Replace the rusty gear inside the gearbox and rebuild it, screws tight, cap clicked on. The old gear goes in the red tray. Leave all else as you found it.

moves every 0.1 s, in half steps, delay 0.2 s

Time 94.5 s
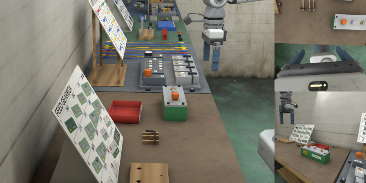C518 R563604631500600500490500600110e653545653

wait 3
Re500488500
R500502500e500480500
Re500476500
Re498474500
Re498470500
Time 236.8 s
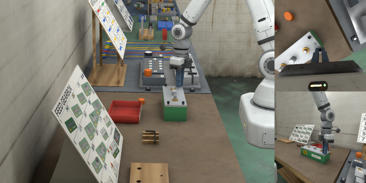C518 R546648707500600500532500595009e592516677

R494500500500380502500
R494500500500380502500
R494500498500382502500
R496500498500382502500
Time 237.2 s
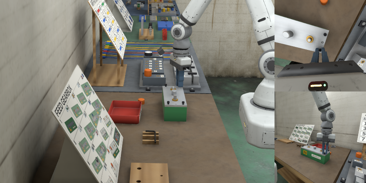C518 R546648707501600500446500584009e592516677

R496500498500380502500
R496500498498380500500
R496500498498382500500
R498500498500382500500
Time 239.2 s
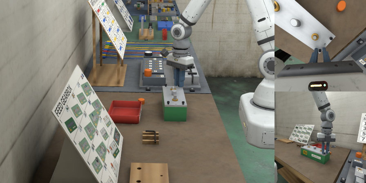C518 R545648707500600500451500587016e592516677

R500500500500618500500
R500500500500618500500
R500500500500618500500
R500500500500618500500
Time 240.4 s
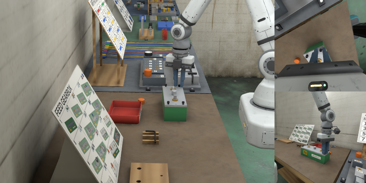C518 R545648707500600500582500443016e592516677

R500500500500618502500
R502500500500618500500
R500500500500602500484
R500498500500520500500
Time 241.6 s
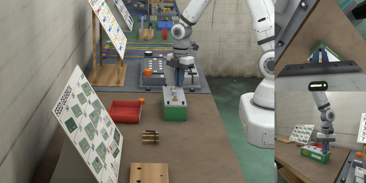C518 R545648707500600500585500448008e592516677

R498500502500382500500
R498500502500380500500
R496500502500380500500
R496500502500382502500
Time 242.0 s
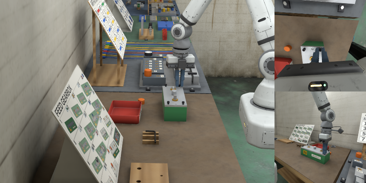C518 R545648707500600499594500534008e592516677

R496500502500382502500
R496500502502382502500
R496500502500382502500
R496500500500380502500
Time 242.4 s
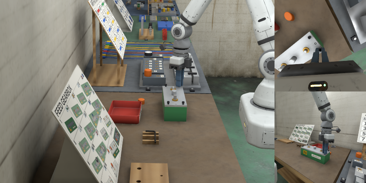C518 R545648707501600499532500595008e592516677

R496500500500380502500
R496500500500382500500
R496500500500382500500
R496500498500382502500
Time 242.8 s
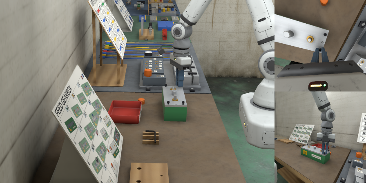C518 R545648707501600500446501584008e592516677

R496500498500382502500
R496500498500380502500
R496500498500380500500
R498500498500382500500
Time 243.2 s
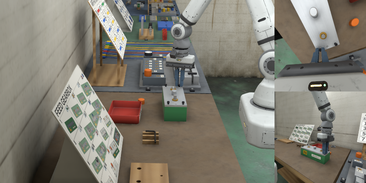C518 R545648708501600500401501511008e592516677

R498500498500390500500
R498500498498430500500
hold
hold
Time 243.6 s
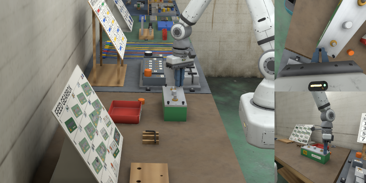C518 R545648707500600501425501434008e592516677

R498500498500500502500
hold
hold
R498500498500552500510
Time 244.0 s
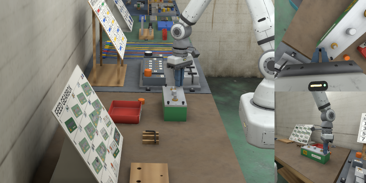C518 R545648707500600500428500430008e592516677

R498500498500602500508
R498500498500618500500
R500500498500620500500
R502500500500620502500
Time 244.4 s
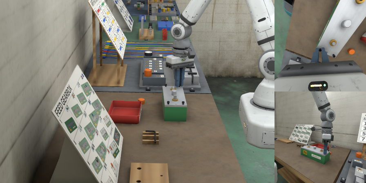C518 R545648707500600500404501471016e592516677

R502500500500618502500
R500500500500618500500
R500500500498620500500
R500500500498620500500
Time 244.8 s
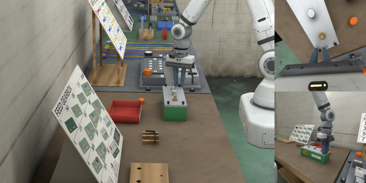C518 R545648707500600500418500557016e592516677

R500500500500618500500
R500500500500618500500
R500500500500618500500
R500500500500618500500
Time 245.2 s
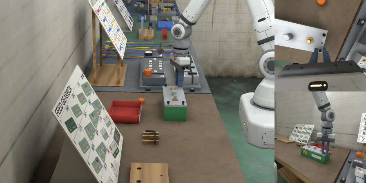C518 R545648707500600500493500600016e592516677

R500500500500618500500
R500500500500620500500
R500498500500620500500
R500498500500618500500
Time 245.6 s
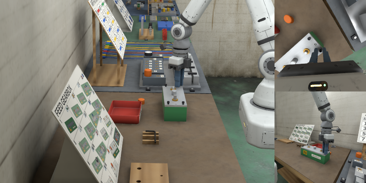C518 R545648707500600500574500567016e592516677

R500500500500618500500
R500500500500618500500
R500500500500618502500
R500500500500618502500
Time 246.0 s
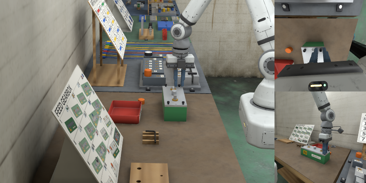C518 R545648707500600500599500484016e592516677

R500500500500620500500
R500500500500620500500
R500500500500618500500
R500498500500618500500
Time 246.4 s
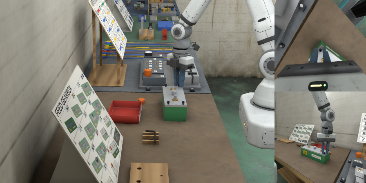C518 R545648707500600500549500413016e592516677

R500498500500602500484
R500500500500520500500
R502500500500430500500
R500500500500388500500
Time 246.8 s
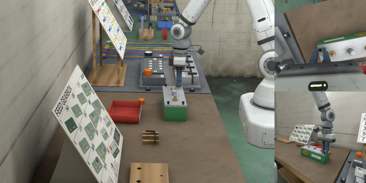C518 R545648707500600500477500403016e592516677

R500500500500380500500
R500500500500382500500
R500500502500382500500
R500500502500380500500
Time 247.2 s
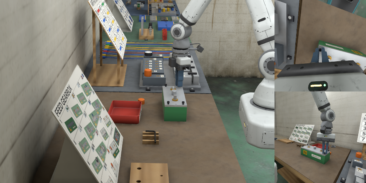C518 R545648707500600500554500416008e592516677

R500500502500382500500
R498500502500382500500
R498500504500382500500
R498500504500380500500
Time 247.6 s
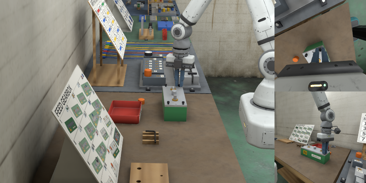C518 R545648707500600500599500490008e592516677

R496500504500380500500
R496500502500382502500
R496500502500382502500
R496500502500382502500
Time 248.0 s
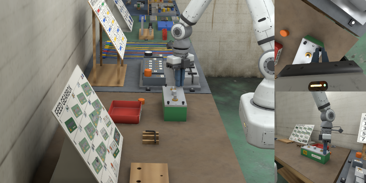C518 R545648707501600499570500572008e592516677

R494500502500382502500
R494500500500382502500
R494500500500380502500
R494500500500380502500
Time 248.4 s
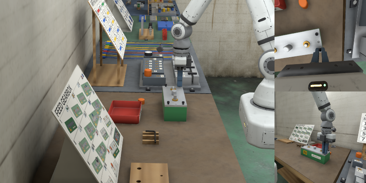C518 R546648707501600499488501599008e592516677

R494500498500382502500
R496500498500382502500
R496500498500382502500
R496500498500382500500
